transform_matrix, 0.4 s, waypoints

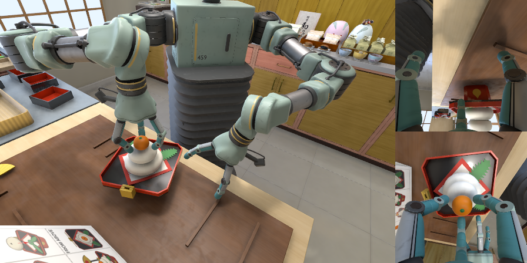R 430 -277 166, 0 0 -100, -51 86 0, 53, tips 0 -34 146, 30 17 146, -29 18 146. L 463 -88 58, -18 -33 -93, 98 -2 -18, 142, tips 0 82 147, 71 -41 147, -71 -41 147. Base. Camera 825 -236 515, -75 20 -63, 22 97 5
right matrix: -0.858 -0.514 0.003 0.430 -0.514 0.858 0.002 -0.277 -0.004 0.000 -1.000 0.166; gripper: 0.053; thumb: 0.000 -0.034 0.146; index: 0.030 0.017 0.146; middle: -0.029 0.018 0.146
left matrix: -0.041 0.983 -0.180 0.463 0.945 -0.020 -0.326 -0.088 -0.324 -0.183 -0.928 0.058; gripper: 0.142; thumb: 0.000 0.082 0.147; index: 0.071 -0.041 0.147; middle: -0.071 -0.041 0.147
base: 0.000 0.000 0.000

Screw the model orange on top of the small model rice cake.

right matrix: -0.470 -0.883 0.003 0.427 -0.883 0.470 -0.005 -0.281 0.003 -0.005 -1.000 0.166
left matrix: -0.015 0.982 -0.190 0.460 0.946 -0.047 -0.320 -0.093 -0.323 -0.184 -0.928 0.057; middle: -0.072 -0.041 0.146
